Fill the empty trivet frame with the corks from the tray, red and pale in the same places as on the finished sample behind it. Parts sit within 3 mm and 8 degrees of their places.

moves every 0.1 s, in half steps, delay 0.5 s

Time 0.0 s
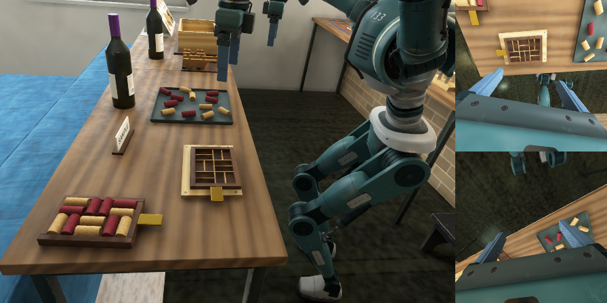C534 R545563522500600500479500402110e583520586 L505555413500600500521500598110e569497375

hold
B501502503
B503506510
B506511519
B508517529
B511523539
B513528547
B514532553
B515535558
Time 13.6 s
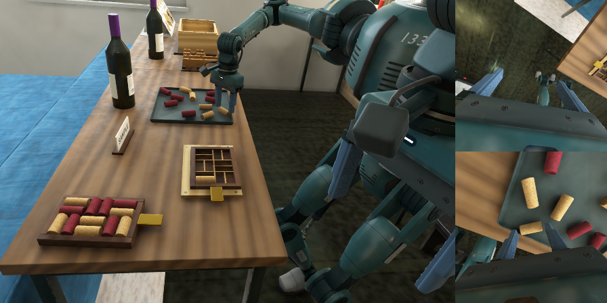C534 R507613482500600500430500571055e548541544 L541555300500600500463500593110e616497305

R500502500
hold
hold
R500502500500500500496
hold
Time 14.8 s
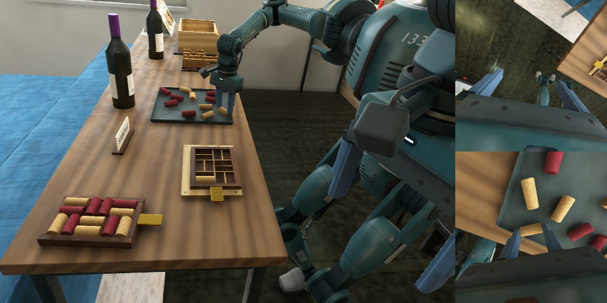C534 R507614482500600500430500571044e547541543 L541555300500600500463500593110e616497305

R505480395500526500500
R504490393498526499500
R505502391498528499500
R506510394500528500500
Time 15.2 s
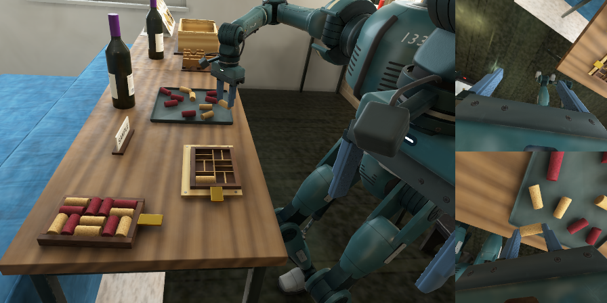C534 R507604477500600500435500576044e544540542 L541555300500600500463500593110e616497305

R506516394500528500500e438498405
R505518395498528499500e448496403
R503522403497528501500e458504404
R504524415499526502500
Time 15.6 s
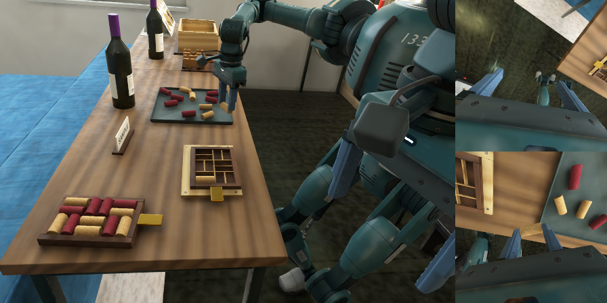C534 R508598456500600500450500587044e528537528 L541555300500600500463500593110e616497305

R502520432499526502500
R502516450500526500500
R500510473498516499500
hold
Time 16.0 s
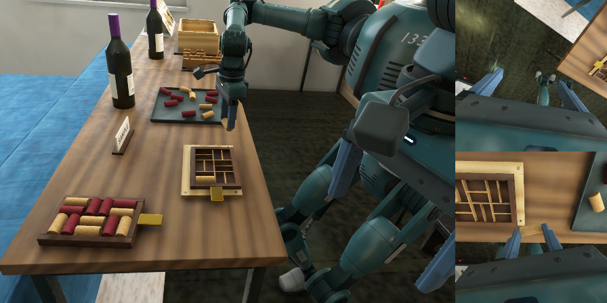C534 R509601433501600500469500595044e514537508 L541555300500600500463500593110e616496305

R500500500
hold
R500502500
R499512502
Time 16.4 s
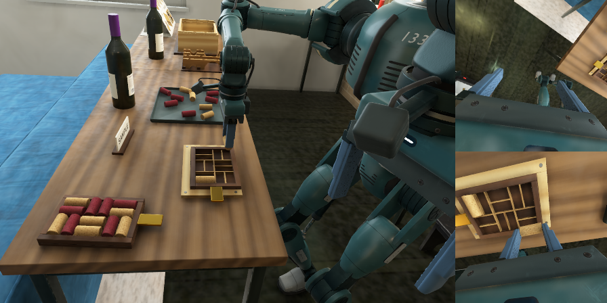C534 R509606418500600500488500599044e509539493 L541555300500600500463500593110e616496305

R499522502502502501500
R499528502
R500526500500500500500
R500520500
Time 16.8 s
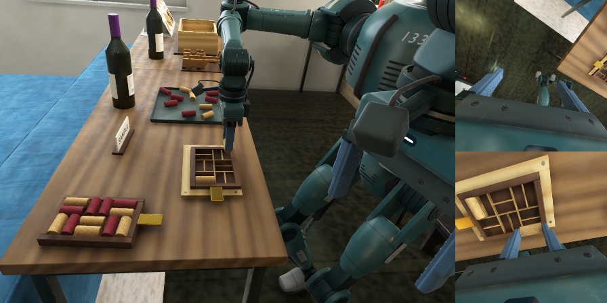C534 R509606417500600499490501600044e508539492 L541555300500600500463500593110e616496305

R500514500500500500511
R500508500
R500504500
hold
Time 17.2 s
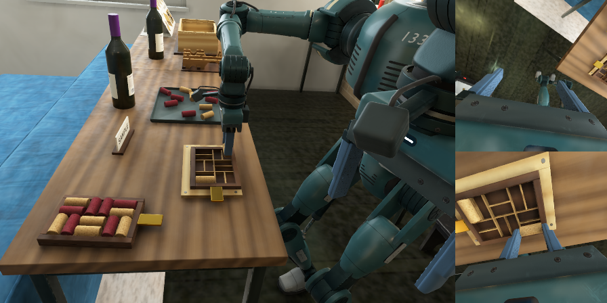C534 R509611417500600500491500600044e508541492 L541555300500600500463500593110e616496305

hold
hold
R499480506
R495462515500502500500
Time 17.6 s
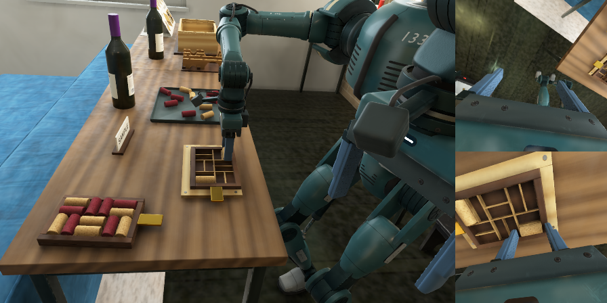C534 R509613417500600500491500600055e508543491 L541555300500600500463500593110e616496305

R489452535500512500500
R484454555498522499500
R480464573500530500500
R477478582500534500500
R475490588500536500500
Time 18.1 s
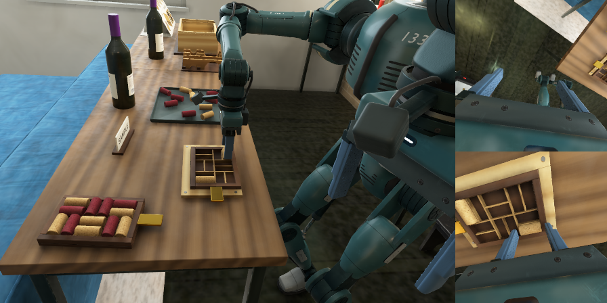C534 R509611418500600500491500600055e508542492 L541555300500600500463500593110e616496305

R472498589500536500500e541494576 Le499500502
R475504588501536498500
R475508588501536498500
R475516588500536500500
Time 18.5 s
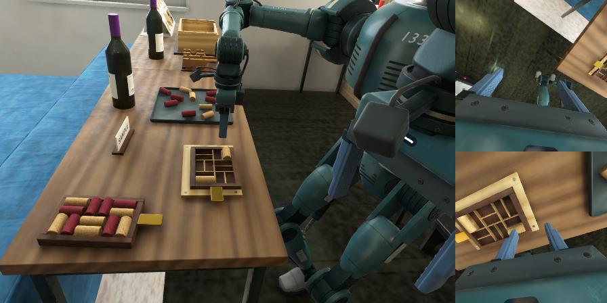C534 R505602431500600500508500600055e512538503 L541555300500600500463500593110e616496305

R474520585502536501500
R476522580502536501500
R479522570500536500500
R484520555500536500500
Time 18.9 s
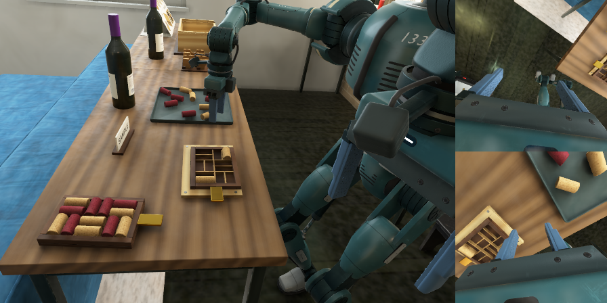C534 R500602449500600499534501594055e521538520 L541555300500600500463500593110e616496305

R487516540500532500500
R494510522500520500500
R496504507
hold
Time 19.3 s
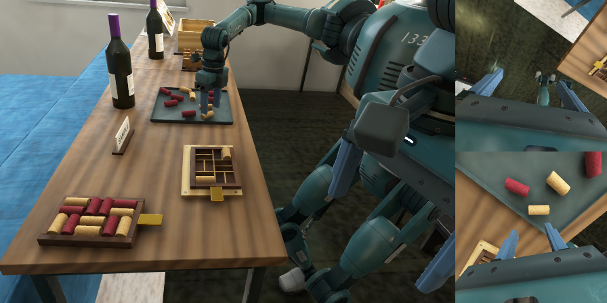C534 R495606467500600500558501582055e530540531 L541555300500600500463500593110e616496305

hold
R501510498
R501522498
R501524498
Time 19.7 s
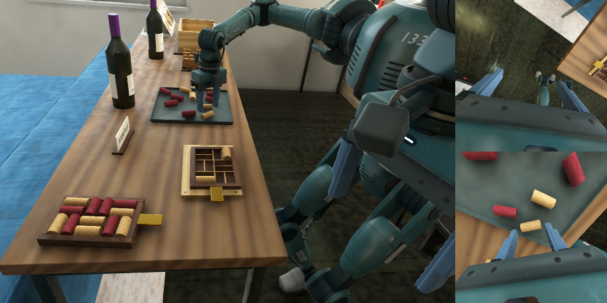C534 R493609474500600499572501569055e535541535 L541555300500600500463500593110e616496305

R500518500
R500510500
hold
hold
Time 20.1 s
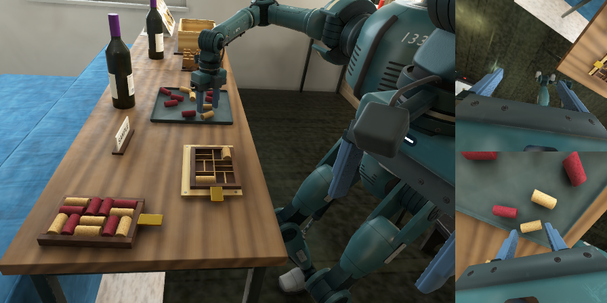C534 R493611474500600499572501569055e535541535 L541555300500600500463500593110e616496305

R500500500500500500486
hold
R500502500
hold
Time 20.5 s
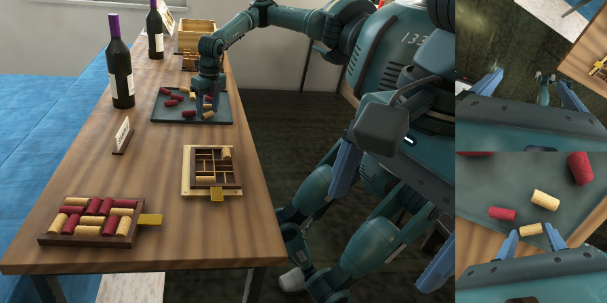C534 R493614474500600499572501569055e534542535 L541555300500600500463500593110e616496305

hold
R500502500500500500496
hold
hold
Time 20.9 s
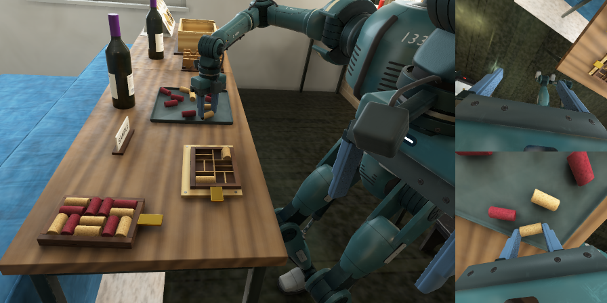C534 R493614474500600499572501569044e534542535 L541555300500600500463500593110e616496305

R500482496
R501460489500498500500
R501444471500490500500
R500442451500480500500e470480474 Le500502500
R499452430500472500500
R500464415500470500500
R499478406501470498500
R499488403500468500500
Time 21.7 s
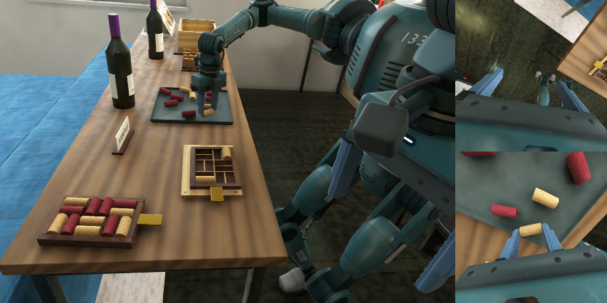C534 R493610473499600499572501570044e534541535 L541555300500600500463500593110e616496305

R499498402500468500500
R499504402499470502500
R499508402499470502500e460496418
R499512403500468500500e465496412
